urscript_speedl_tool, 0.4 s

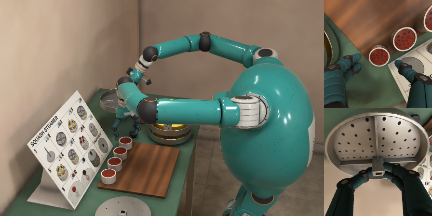R -170 930 1769, -56 82 -11, 20 0 -98, 20, tips 0 -18 145, 12 19 146, -12 19 146. L -139 1014 1568, -1 100 0, -79 -1 -61, 77, tips 0 48 146, 12 -46 147, -12 -46 147. Base. Camera 1097, 1 49 87, 100 -2 0

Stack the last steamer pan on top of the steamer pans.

speedl(in_tool([0.090, 0.112, -0.219, 0.24, -0.01, 0.37]), a=5) # right
rq_move(244) # right
set_thumb([0.000, 0.000, 0.000]) # right
set_index([0.000, 0.000, 0.000]) # right
set_middle([0.000, 0.000, 0.000]) # right
speedl(in_tool([-0.003, 0.017, 0.008, 0.00, 0.00, 0.00]), a=5) # left
rq_move(98) # left
set_thumb([0.000, 0.000, 0.000]) # left
set_index([0.000, 0.000, 0.000]) # left
set_middle([0.000, 0.000, 0.000]) # left
set_base([0.000, 0.000, 0.000])
